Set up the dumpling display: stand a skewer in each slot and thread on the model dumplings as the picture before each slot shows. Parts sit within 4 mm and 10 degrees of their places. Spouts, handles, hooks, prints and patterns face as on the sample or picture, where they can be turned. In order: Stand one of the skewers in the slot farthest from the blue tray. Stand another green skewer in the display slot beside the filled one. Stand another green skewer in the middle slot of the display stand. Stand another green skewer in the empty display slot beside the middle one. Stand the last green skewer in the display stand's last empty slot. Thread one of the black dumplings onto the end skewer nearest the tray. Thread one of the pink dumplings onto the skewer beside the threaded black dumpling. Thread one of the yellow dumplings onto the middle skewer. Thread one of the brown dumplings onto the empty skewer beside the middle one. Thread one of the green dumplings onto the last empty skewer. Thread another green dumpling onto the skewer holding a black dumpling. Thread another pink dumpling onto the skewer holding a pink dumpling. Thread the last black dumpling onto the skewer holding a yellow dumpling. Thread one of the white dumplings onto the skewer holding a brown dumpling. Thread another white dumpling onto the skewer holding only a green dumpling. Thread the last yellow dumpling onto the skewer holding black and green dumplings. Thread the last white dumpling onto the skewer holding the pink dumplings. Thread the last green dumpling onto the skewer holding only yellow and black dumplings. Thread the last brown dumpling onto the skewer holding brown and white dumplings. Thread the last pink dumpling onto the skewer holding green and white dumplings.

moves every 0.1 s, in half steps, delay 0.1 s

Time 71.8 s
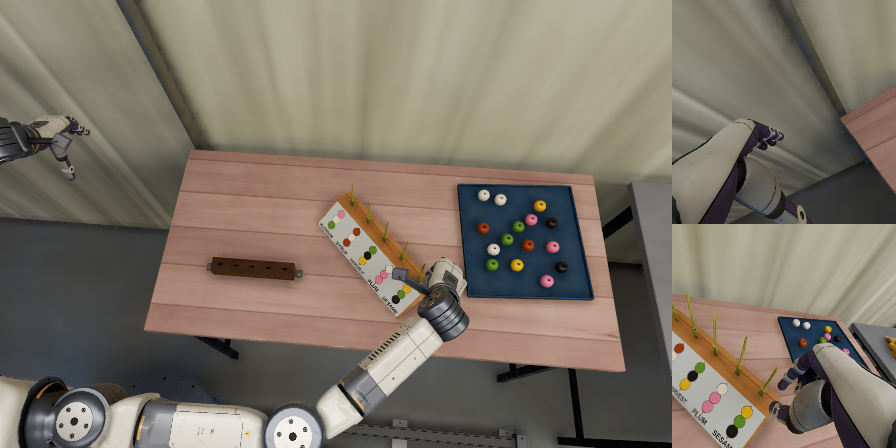C566 R546745327479597514554500584008t515531624i516563626m506544574r490540566l479539560e480705250 L345712392500600500501500400096t515512623i521394624m504394625r487393622l472396602e266675334

R467474488496462496500 L396498499
R461476489498462496500 L400500499
R458476491498464498500 L410502500
R456478495498464498500 L432500499
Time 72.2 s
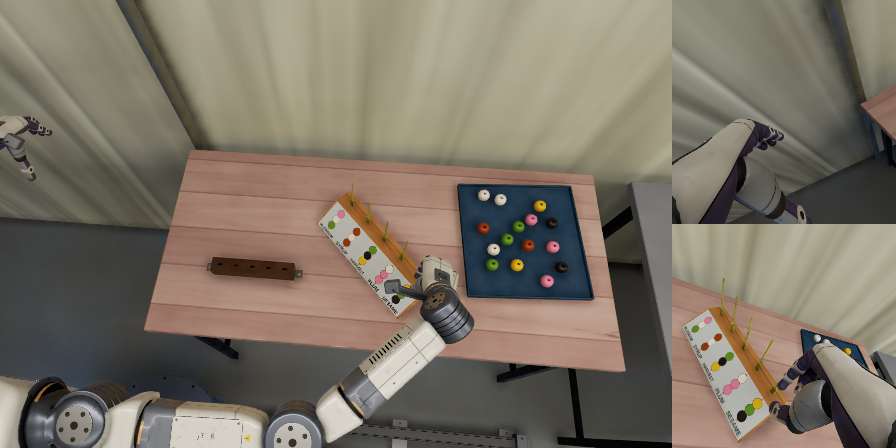C566 R538739325480598506529500596008t515531624i516563626m506544574r490540566l479539560e480705249 L324712392500600500500500400096t515512623i521394624m504394625r487393622l472396602e248677329

R454480499496462496500 L456500499
R452484499496462496500 L480500501
R448484499498462496500
R446484500498462498500 L500500500
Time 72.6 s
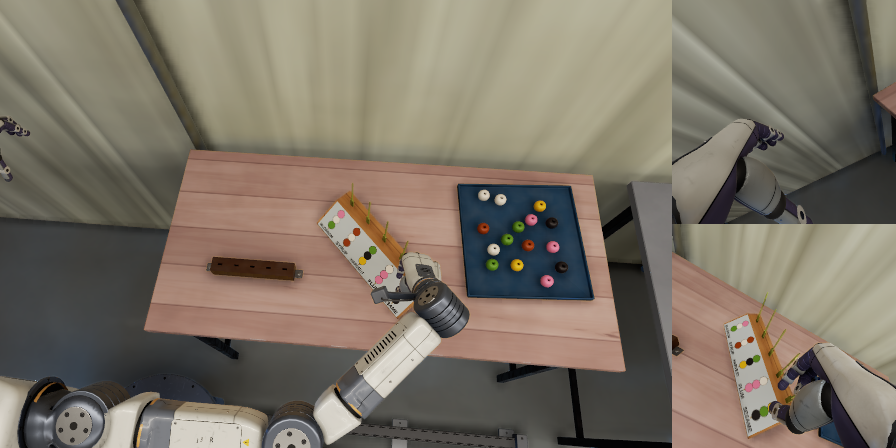C566 R528735324482598499502502600008t515531624i516563626m506544574r490540566l479539560e480705247 L316712392500600500500500400096t515512623i521394624m504394625r487393622l472396602e244678327

R444486502498462498500
R442486504496464498500
R440486504496464496500
R439488506498462496500
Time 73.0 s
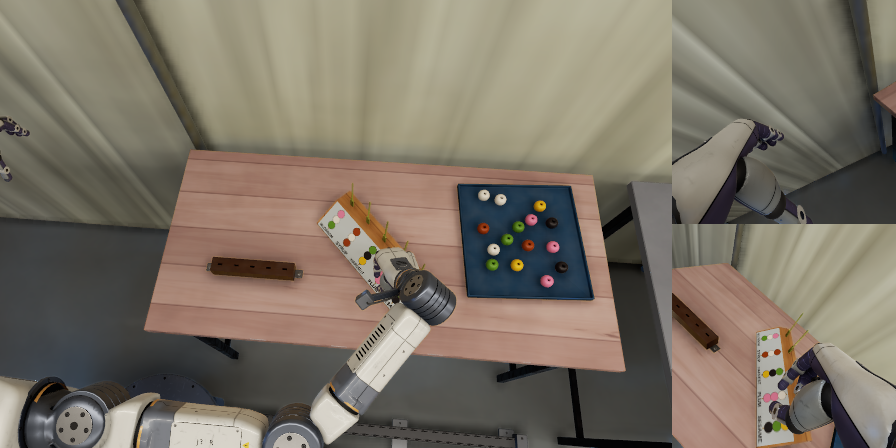C566 R516732324486599493475504597008t515531624i516563626m506544574r490540566l479539560e480705247 L316712392500600500500500400096t515512623i521394624m504394625r487393622l472396602e244678327

R439490506498462498500
R437488506498462498500
R435488508498464496500
R435488508498466496500
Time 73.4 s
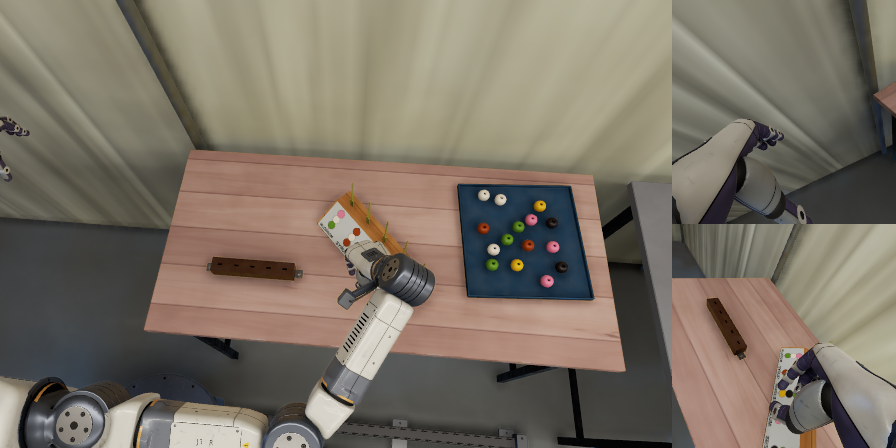C566 R504729325492599488450506586008t515531624i516563626m506544574r490540566l479539560e480704247 L316712392500600500501500400096t515512623i521394624m504394625r487393622l472396602e244678327

R439490508498468498500
R454492505498474500500
R470496504498482500500
R486498501
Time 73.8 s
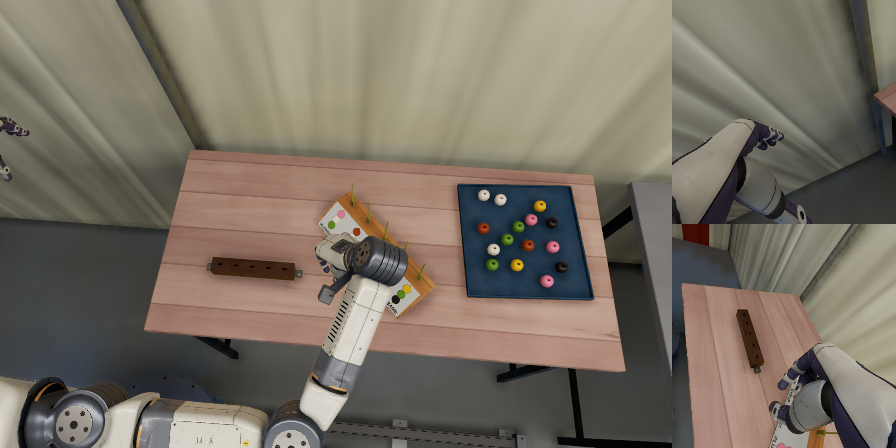C566 R493727326497599486433508574008t515531624i516563626m506544574r490540566l479539560e480704249 L316712392500600500501500400096t515512623i521394624m504394625r487393622l472396602e244678327

hold
R500498500
hold
hold
B499497501
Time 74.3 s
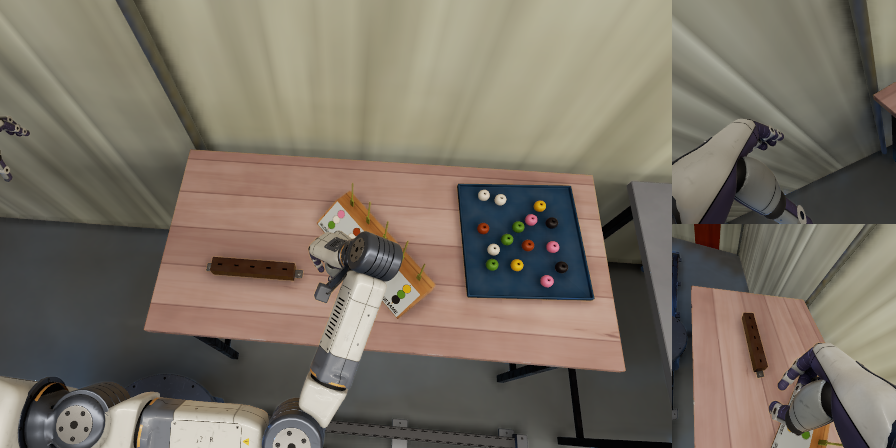C566 R491727326497599485431508572008t515531624i516563626m506544574r490540566l479539560e480704249 L316712392500600500500500400096t515512623i521394624m504394625r487393622l472396602e244678327

B499491502
B499484503
R506504500500500500500 B498477504
B497471506
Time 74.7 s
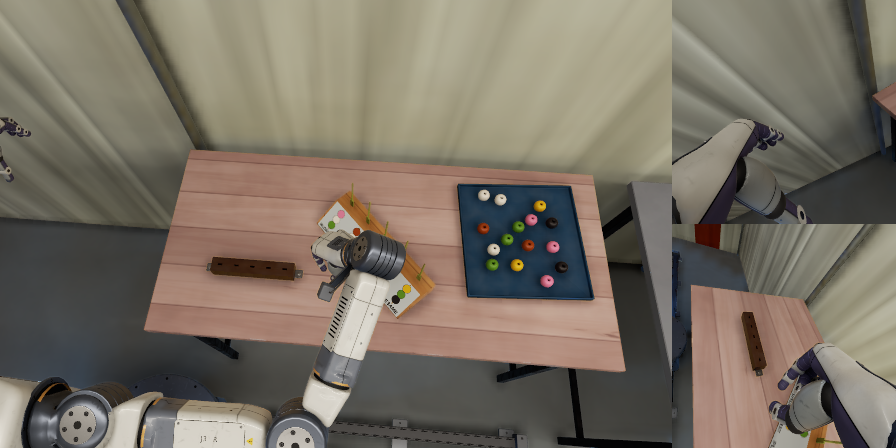C566 R495727327497599485431509572008t515531624i516563626m506544574r490540566l479539560e486704250 L319712391500600500501500400096t515512623i521394624m504394625r487393622l472396602e249678325

B497465507
B496459509
B495453510
R502502500 B494448511
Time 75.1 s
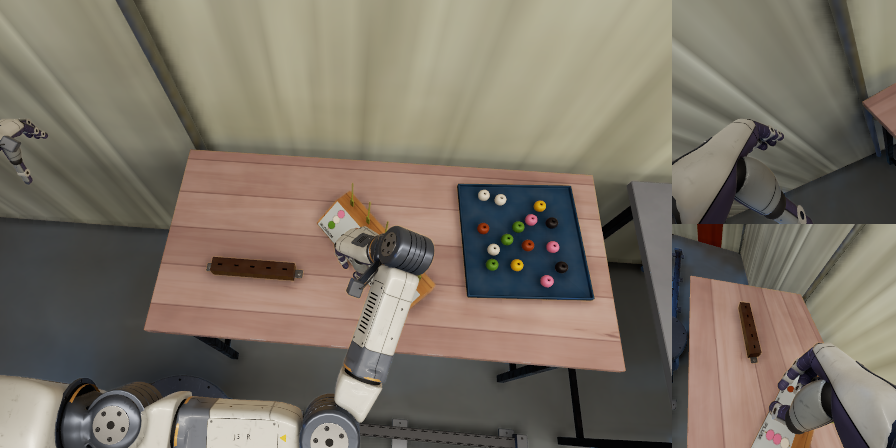C566 R508727329498599485429509570008t515531624i516563626m506544574r490540566l479539560e502704252 L331712389500600500503500400096t515512623i521394624m504394625r487393622l472396602e263678321

B493444511
B492440512
B491436513
B490433514
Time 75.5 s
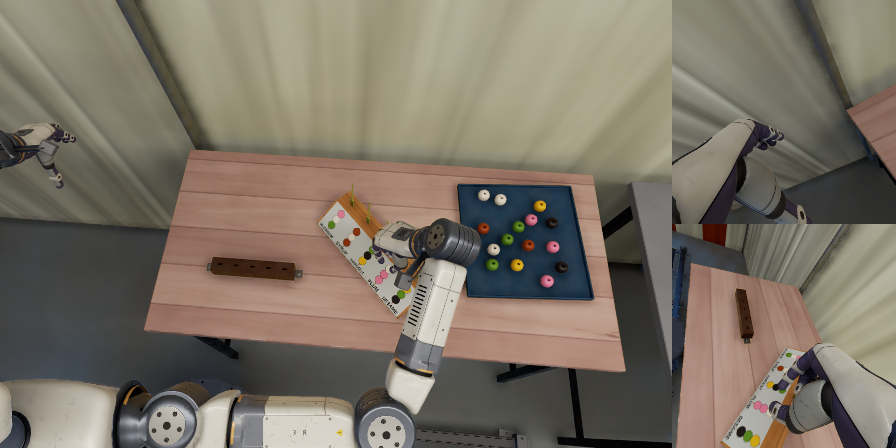C566 R529727332498599485427509568008t515531624i516563626m506544574r490540566l479539560e527704255 L350712386500600500507500400096t515512623i521394624m504394625r487393622l472396602e285678316

B489430515
B488428515
B487427515
B487427515
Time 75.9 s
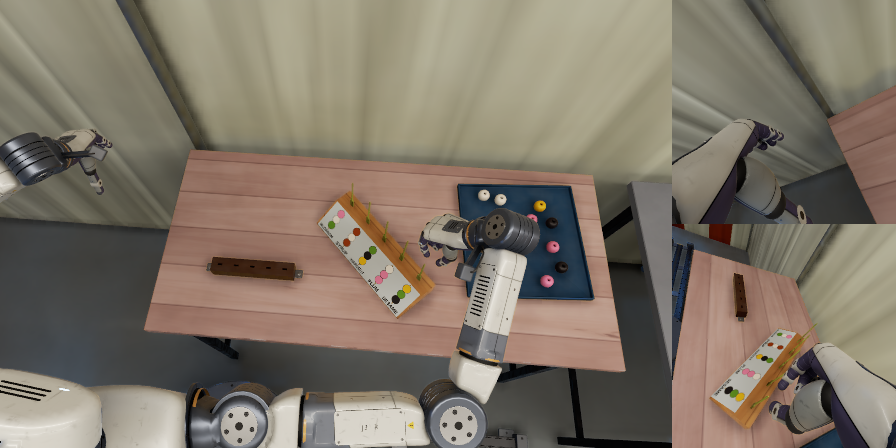C566 R555727336499599485424509565008t515531624i516563626m506544574r490540566l479539560e556704258 L374712382500600500511500401096t515512623i521394624m504394625r487393622l472396602e312678309

B486427516
B484427516
B483428516
B483430515
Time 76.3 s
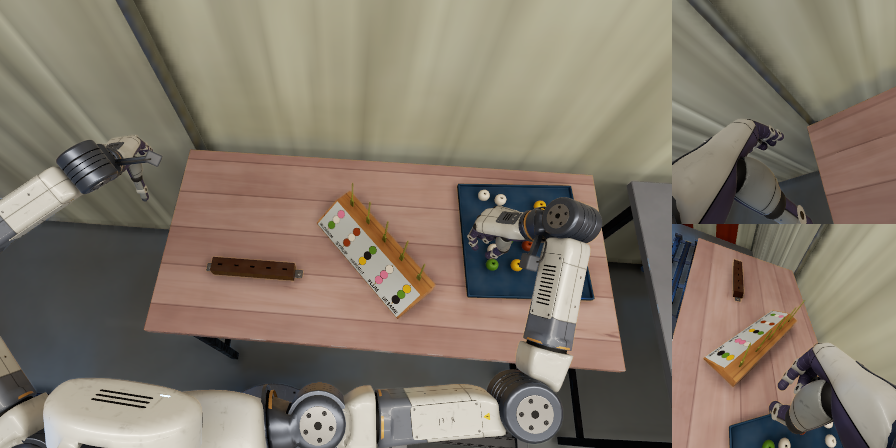C566 R582727340499599485421509561008t515531624i516563626m506544574r490540566l479539560e586704262 L398712378500600500516500401096t515512623i521394624m504394625r487393622l472396602e340678301

B483432515
B483434514
B483438513
B483441513
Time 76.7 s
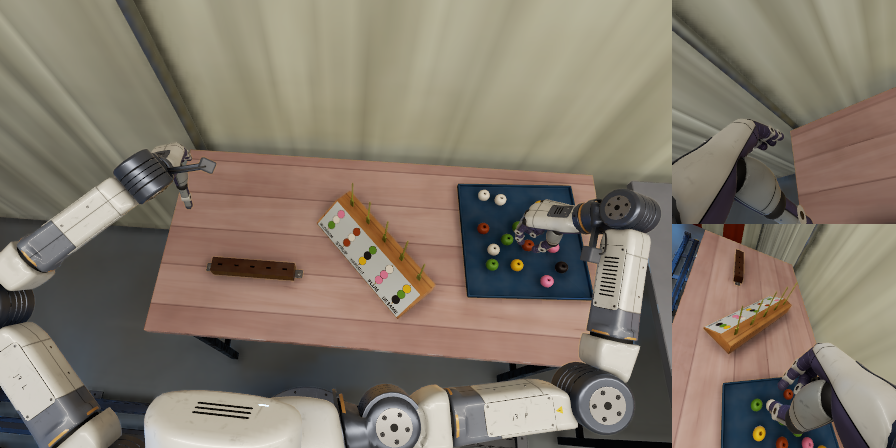C566 R606727343500599485419509558008t515531624i516563626m506544574r490540566l479539560e613704265 L421712373500600500520500402096t515512623i521394624m504394625r487393622l472396602e366678294

B484447512
B485451511
B486455510
B488461509
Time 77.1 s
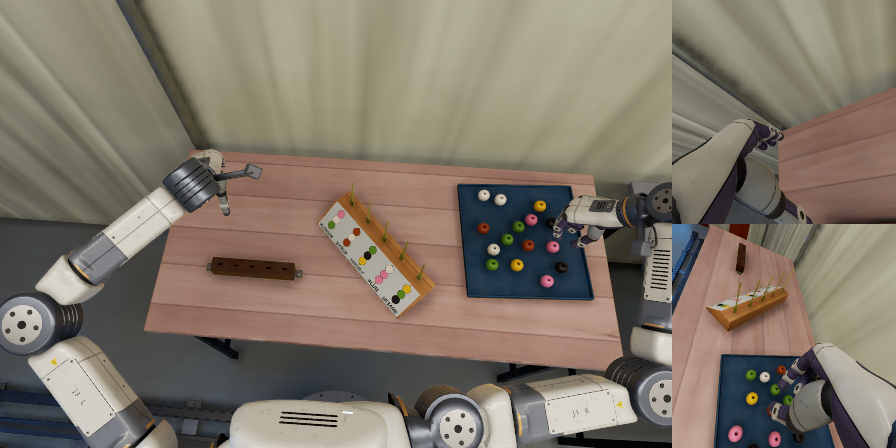C566 R625727345500599485417509555008t515531624i516563626m506544574r490540566l479539560e634704268 L439712369500600500523500403096t515512623i521394624m504394625r487393622l472396602e386678289

B489467507
B490472506
B492477505
B495483504
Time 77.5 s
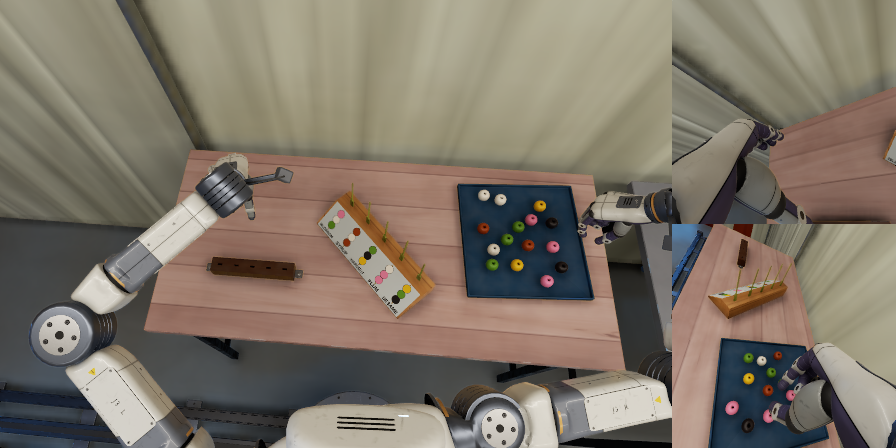C566 R637727347501599485416508553008t515531624i516563626m506544574r490540566l479539560e646704270 L451712367500600500525500403096t515512623i521394624m504394625r487393622l472396602e398678285

B497490502
hold
hold
hold
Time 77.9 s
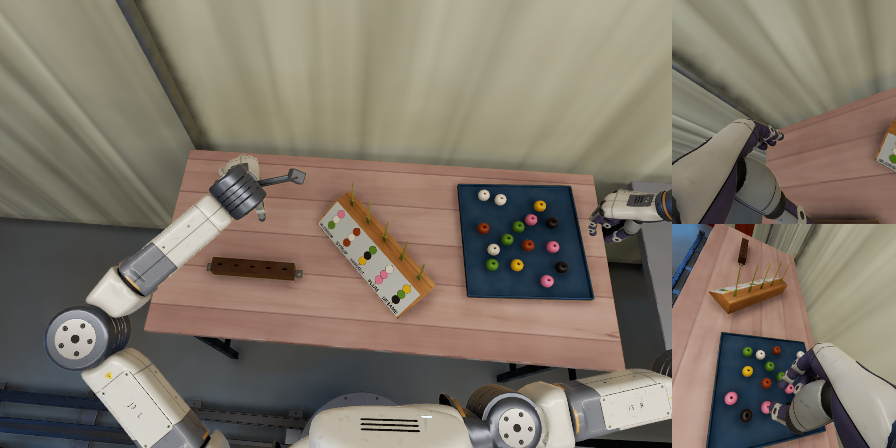C566 R640727348501599485415508553008t515531624i516563626m506544574r490540566l479539560e649704270 L454712366500600500526500403096t515512623i521394624m504394625r487393622l472396602e400678285

hold
hold
hold
L500500500
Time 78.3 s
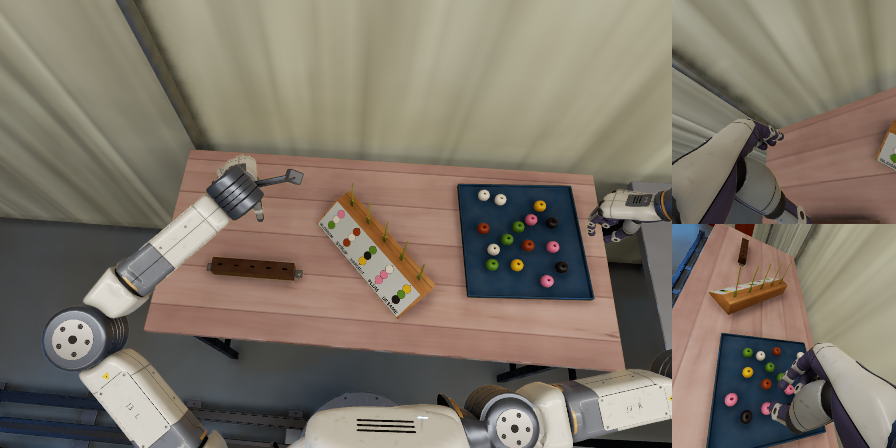C566 R640727348501599485415509553008t515531624i516563626m506544574r490540566l479539560e649704270 L453712366500600500526500403096t515512623i521394624m504394625r487393622l472396602e400678285

hold
hold
hold
hold
Rt500499500i500502500m500500501
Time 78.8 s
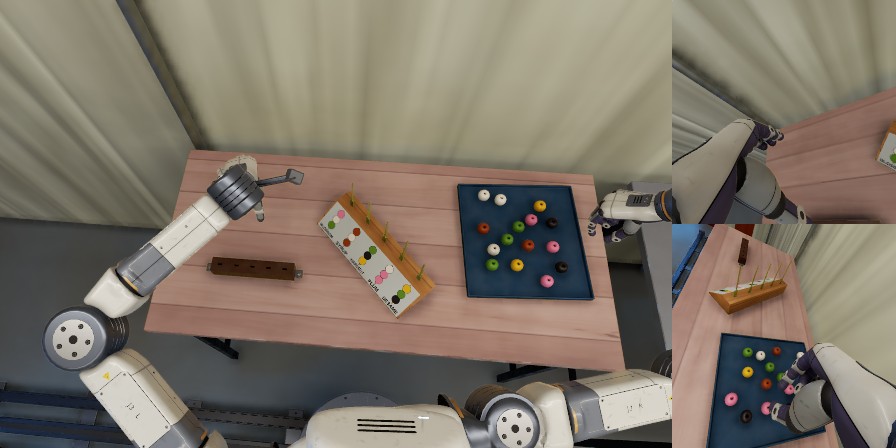C566 R640727348501599485415509553008t515531624i516563626m506544574r490540566l479539560e649704270 L453712366500600500526500403096t515512623i521394624m504394625r487393622l472396602e400678285

Rt499490502i500513502m499501510
Rt499475502i501527502m498509532
Rt500465500i504534500m497536547
Rt501466497i507530497m498557540
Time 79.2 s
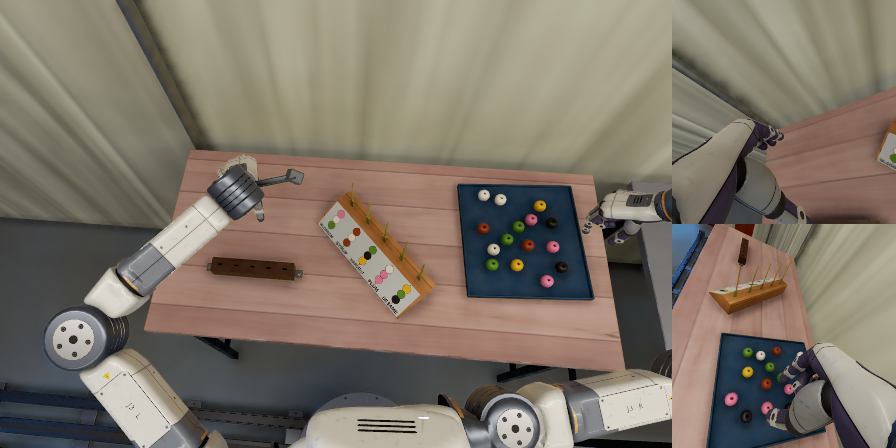C566 R640727348501599485415509553046t514510627i517588628m505552605r490540566l479539560e649704270 L453712366500600500526500403096t515512623i521394624m504394625r487393622l472396602e400678285

Ri506518496m502547520
Ri505508498m503529503
Rt500497499i502504499m502513499
hold
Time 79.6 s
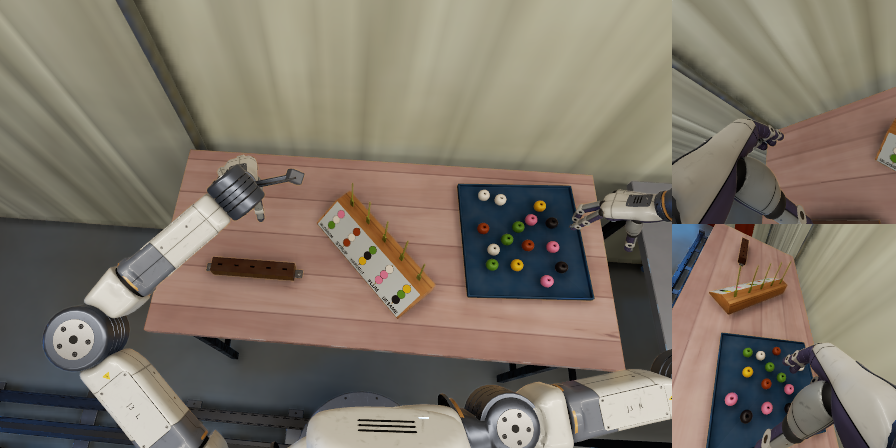C566 R640727348501599485415509553096t515488623i524604625m506602625r490540566l479539560e649704270 L453712366500600500526500403096t515512623i521394624m504394625r487393622l472396602e400678285

R500508500t500511501i500488500m500488500
R502522500t500516501m500488500
R502544500t500515501i500488500m500488500
R504568500t500512500i500489500m500488500
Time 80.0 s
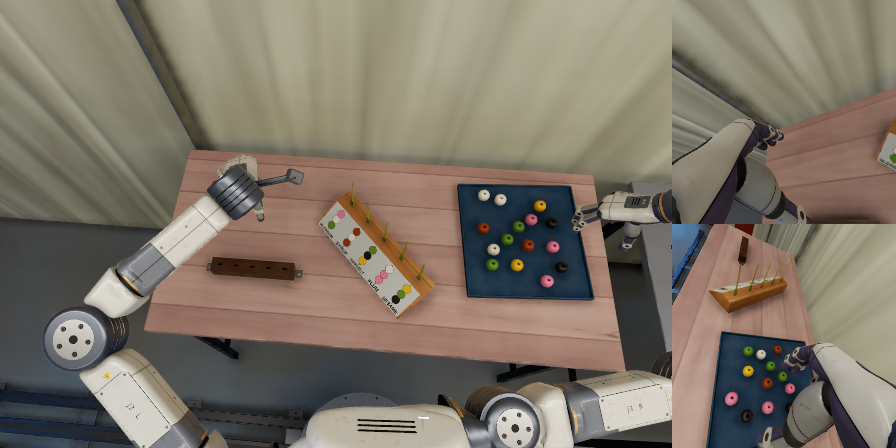C566 R640732348501599485415509553075t516502624i523592625m506593625r490540566l479539560e649704269 L453712366500600500526500403096t515512623i521394624m504394625r487393622l472396602e400678285

R506584500t500502500i500497500m500498500
R506594500t500506500i500496500m500497500r500501498l500500498
R506598502t499505500i500495500m500495500r500501500l500499500
R506600502t499505500i500495500m500495500r500500501
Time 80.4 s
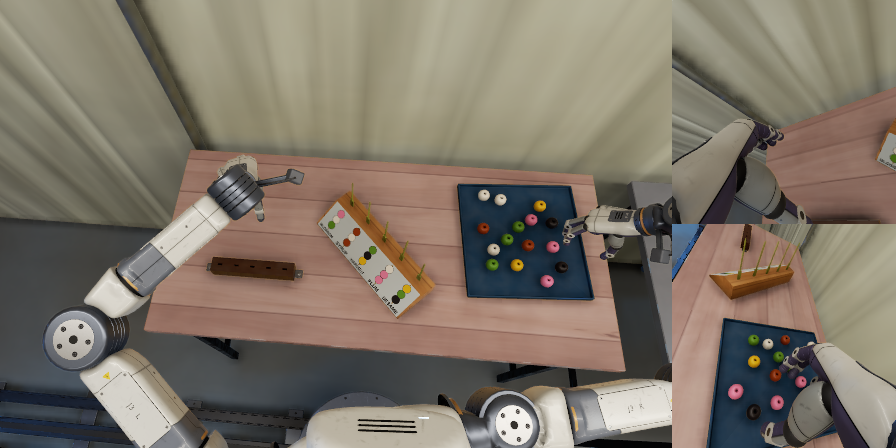C566 R641751348501599485415509553063t515509624i523586625m506587625r490541565l479539559e649704266 L453712366500600500526500403096t515512623i521394624m504394625r487393622l472396602e400678285

R506596500t500503500i500495500m500495500l500500501
R506588500t500503500i500499500m500499500r499500500
R504572500t500505500i500498500m500498500r500500497l500501498
R504552500500498500500t500501500r500500499l501500500
